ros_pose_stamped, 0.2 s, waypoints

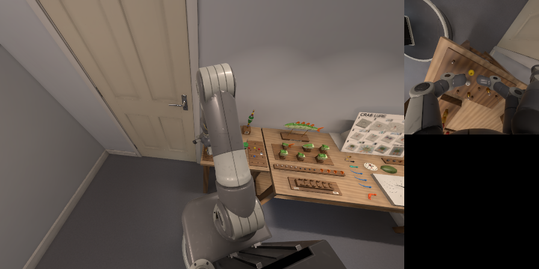R 528 -57 42, 2 0 -100, 100 6 2, 19, tips 0 -22 158, 30 124 157, 0 20 160, -30 124 157. Camera 13 135 871, 61 -18 -77, -29 -96 0
pose: {position: {x: 0.5276, y: -0.0574, z: 0.0422}, orientation: {x: 0.684, y: 0.729, z: 0.006, w: 0.008}}
gripper: {position: 0.0191}
thumb: {thumb_x: 0.0000, thumb_y: -0.0224, thumb_z: 0.1577}
index: {index_x: 0.0303, index_y: 0.1243, index_z: 0.1570}
middle: {middle_x: 0.0000, middle_y: 0.0201, middle_z: 0.1602}
ring: {ring_x: -0.0303, ring_y: 0.1245, ring_z: 0.1570}

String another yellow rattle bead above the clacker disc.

pose: {position: {x: 0.5279, y: -0.0564, z: 0.0385}, orientation: {x: 0.684, y: 0.729, z: 0.006, w: 0.008}}
gripper: {position: 0.0197}
thumb: {thumb_x: 0.0000, thumb_y: -0.0227, thumb_z: 0.1579}
index: {index_x: 0.0303, index_y: 0.1244, index_z: 0.1569}
middle: {middle_x: 0.0000, middle_y: 0.0204, middle_z: 0.1603}
ring: {ring_x: -0.0303, ring_y: 0.1244, ring_z: 0.1570}
